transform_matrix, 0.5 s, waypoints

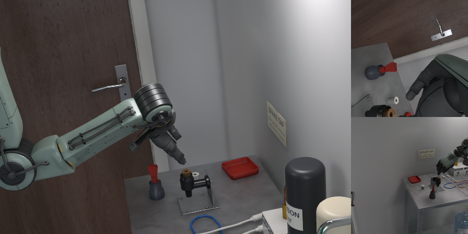R 461 165 163, 42 19 -89, -40 92 0, 18, tips 19 30 148, 20 82 150, 8 53 90, -13 48 80. Camera 467 -1144 821, 1 92 -39, 99 -6 -12
matrix: -0.812 -0.400 0.425 0.461 -0.352 0.917 0.189 0.165 -0.465 0.004 -0.886 0.163; gripper: 0.018; thumb: 0.019 0.030 0.148; index: 0.020 0.082 0.150; middle: 0.008 0.053 0.090; ring: -0.013 0.048 0.080

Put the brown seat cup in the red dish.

matrix: -0.807 -0.406 0.428 0.480 -0.359 0.914 0.189 0.172 -0.468 -0.001 -0.884 0.112; index: 0.020 0.083 0.150; middle: 0.008 0.052 0.090
